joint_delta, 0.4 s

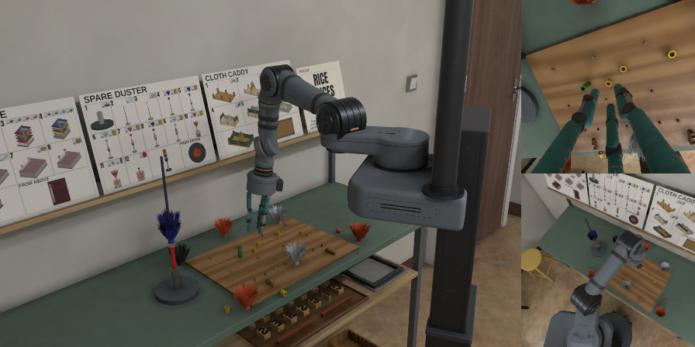R joints -3 35 70 100 47 13 93, 559 -160 104, 13 9 -99, 5 -100 -8, 32. Torso joints 994. Base. Camera -136 1270 888, 40 -85 -35, -91 -41 -4

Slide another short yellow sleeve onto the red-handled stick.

R495504523480509497494500 B500500500
